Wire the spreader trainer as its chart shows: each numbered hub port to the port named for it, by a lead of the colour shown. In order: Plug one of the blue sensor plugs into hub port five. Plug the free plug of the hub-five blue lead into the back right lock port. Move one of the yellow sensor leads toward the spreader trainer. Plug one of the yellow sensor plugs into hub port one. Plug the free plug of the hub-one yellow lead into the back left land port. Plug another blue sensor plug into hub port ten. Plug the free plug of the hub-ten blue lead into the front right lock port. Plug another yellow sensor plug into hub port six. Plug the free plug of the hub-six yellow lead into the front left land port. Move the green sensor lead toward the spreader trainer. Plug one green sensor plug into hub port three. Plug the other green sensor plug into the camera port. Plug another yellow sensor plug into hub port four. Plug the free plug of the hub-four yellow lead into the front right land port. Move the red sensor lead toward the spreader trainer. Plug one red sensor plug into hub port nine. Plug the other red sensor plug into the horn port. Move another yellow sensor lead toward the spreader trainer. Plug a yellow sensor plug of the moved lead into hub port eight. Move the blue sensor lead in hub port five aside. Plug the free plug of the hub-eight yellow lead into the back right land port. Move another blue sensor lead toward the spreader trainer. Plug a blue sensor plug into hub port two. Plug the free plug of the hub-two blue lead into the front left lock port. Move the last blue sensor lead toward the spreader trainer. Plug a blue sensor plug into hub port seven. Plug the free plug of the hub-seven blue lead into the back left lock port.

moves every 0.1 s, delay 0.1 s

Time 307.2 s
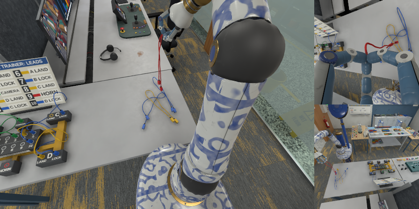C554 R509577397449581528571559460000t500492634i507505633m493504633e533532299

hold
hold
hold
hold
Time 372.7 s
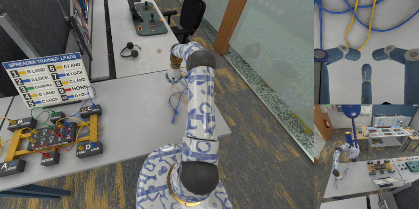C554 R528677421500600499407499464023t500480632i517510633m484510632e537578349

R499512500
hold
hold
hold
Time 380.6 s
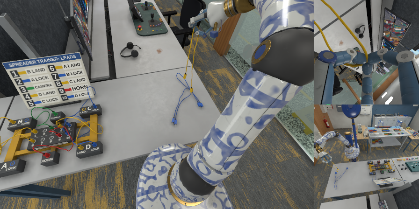C554 R539575408438564545448423538000t500492631i507505632m495504631e555536302

hold
R500501500
hold
hold
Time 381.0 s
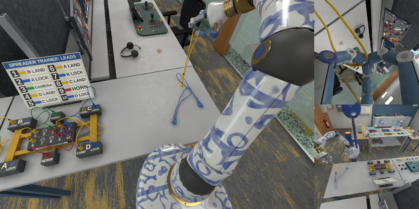C554 R539575408438564545448423538000t500492631i507505632m495504631e555536302

hold
hold
hold
hold
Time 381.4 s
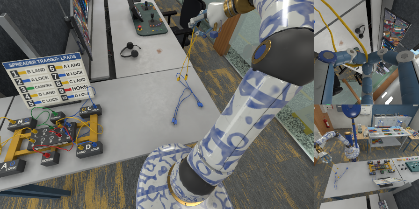C554 R539575408438564545448423538000t500492631i507505632m495504631e555536302

hold
hold
hold
hold
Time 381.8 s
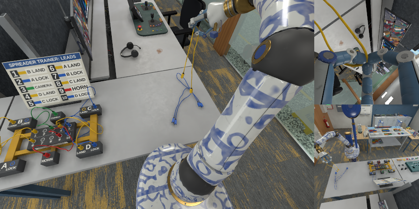C554 R539575408438564545448423538000t500492631i507505632m495504631e555536302

hold
R499501499499500500500
R497501498499500499500
R495502497498500497500
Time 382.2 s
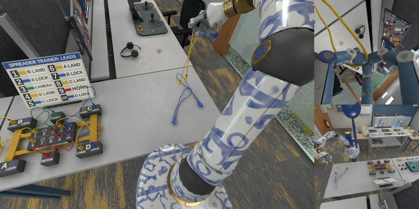C554 R539575408438565545448424538000t500492631i507505632m495504631e555536302

R493504495497500496500
R490506493496500494500
R487507492494500493500
R484508490493500491500
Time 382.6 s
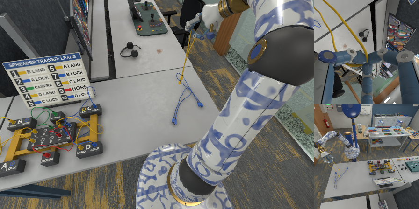C554 R535578405443571541443430542000t500492631i507505632m495504631e552535301

R482511488492500489500
R479512486491500488500
R477513485490500487500
R475514484490500485500
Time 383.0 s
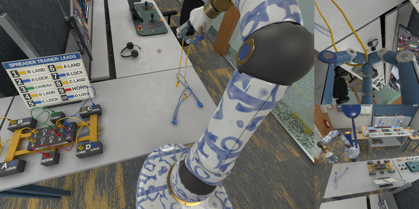C554 R528583400455583532433445550000t500492631i507505632m495504631e546533299

R474516483489500484500
R473518483489499484500
R475521484489498485500
R477526485490497487500
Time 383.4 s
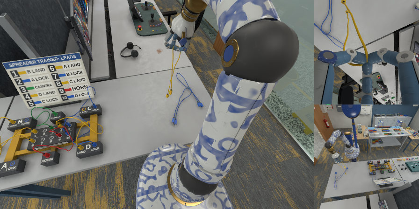C554 R517591392476595518423470556000t500492631i507505632m495504631e539532300

R479529486492496488500
R480533487493494489500
R480534488494493491500
R479537489496492493500
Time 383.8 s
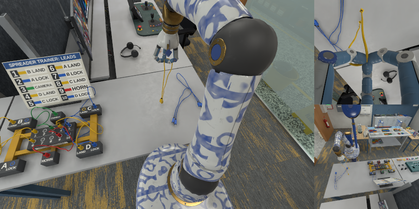C554 R509604386492600505415490552000t500492631i507505632m495504631e535534304

R478539489497490494500
R476540489498489496500
R475540489499488497500
R473540489500487499500
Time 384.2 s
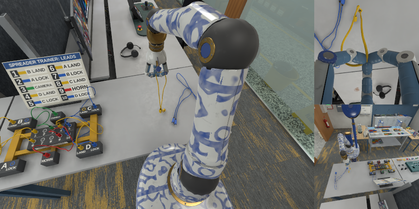C554 R499621381499600500408499539000t500492631i507505632m495504631e531536309

R470539488500487500500
R467539487500487500500
R464537486500487500500
R462536485500487501500
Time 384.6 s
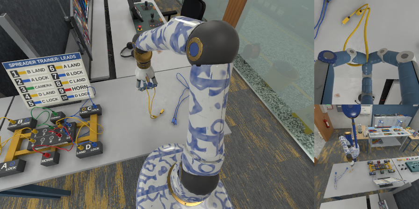C554 R485639376500600500402501520000t500492631i507505632m495504631e527539316

R462534485501487501500
R463535485501487500500
R463536486500487500500
R464536487500487501500e480521520
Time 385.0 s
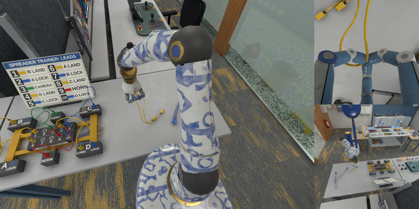C554 R469654370501600500400501500000t500492631i507505632m495504631e519545323

R467536487500487501500
R469534488501488501500
R471533489501489501500
R475530491500491500500
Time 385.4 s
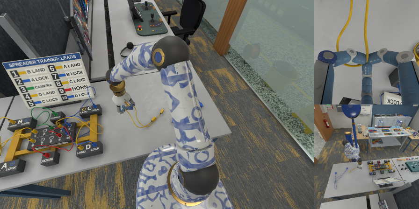C554 R454670364500600500402500482000t500492631i507505632m495504631e509555331

R478527492500492500500
R482522494501493501500
R485518495501494501500
R489514497500495501500
